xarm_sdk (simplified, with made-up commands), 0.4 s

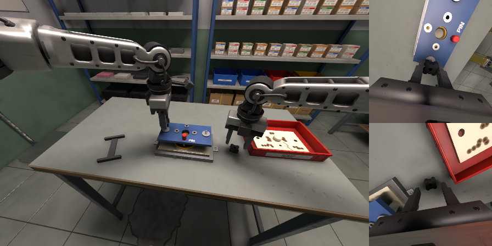R 431 -184 50, 0 0 -100, -37 -93 0, 52. L 461 80 119, 0 0 -100, -100 0 0, 31. Base. Head 1 40. Camera 125 2 400, 76 2 -64, 2 -100 0
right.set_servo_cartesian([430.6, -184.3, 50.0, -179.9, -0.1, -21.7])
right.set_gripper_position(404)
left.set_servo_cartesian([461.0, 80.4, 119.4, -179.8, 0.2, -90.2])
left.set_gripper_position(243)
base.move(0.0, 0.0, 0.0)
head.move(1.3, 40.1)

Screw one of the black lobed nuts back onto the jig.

right.set_servo_cartesian([430.6, -184.4, 50.0, -179.9, -0.1, -21.7])
left.set_servo_cartesian([461.6, 80.3, 112.2, -179.8, 0.3, -90.3])
left.set_gripper_position(167)
base.move(-0.1, 0.0, 0.0)
